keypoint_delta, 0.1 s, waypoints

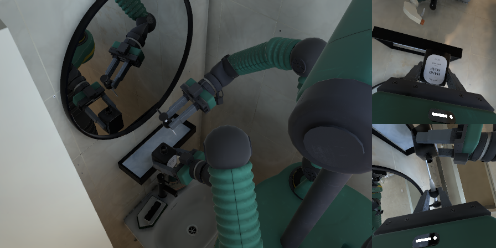R -49 779 649, -74 33 -59, 62 -1 -78, 28. L -69 941 623, -71 43 56, -62 0 -79, 65. Base. Camera 2218, 0 77 63, 100 0 0

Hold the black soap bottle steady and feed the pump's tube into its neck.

R487539487511423463477423508 L501499499506500507493500492 B501500500
